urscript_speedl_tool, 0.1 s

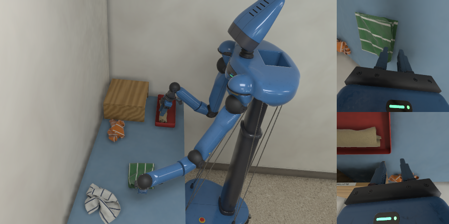R 60 1264 1724, -33 95 1, 14 5 -99, 40. L -32 1347 1119, -6 83 55, -2 55 -83, 28. Base. Camera 2245, 5 59 81, 100 -9 0

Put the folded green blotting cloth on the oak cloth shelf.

speedl(in_tool([-0.060, 0.175, 0.034, -0.08, 0.06, 0.00]), a=5) # right
rq_move(147) # right
speedl(in_tool([0.056, 0.022, -0.105, -0.44, -0.12, 0.33]), a=5) # left
rq_move(178) # left
set_base([0.000, 0.000, 0.00])
